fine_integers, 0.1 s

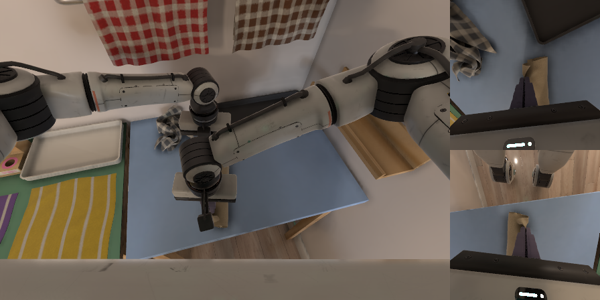R 314 41 38, 2 0 -100, 4 100 0, 2. L 486 51 39, -2 0 -100, -6 -100 0, 2. Base. Head 0 56. Camera 141 0 574, 56 0 -83, 0 -100 0
31434,4107,3801,665,31225,31,190,48628,5109,3887,-31377,926,380,199,0,0,0,4,9758

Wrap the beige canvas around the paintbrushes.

31336,4607,3802,656,31247,30,61,48727,5609,3787,-31374,920,357,0,-7,2,-1,4,9758
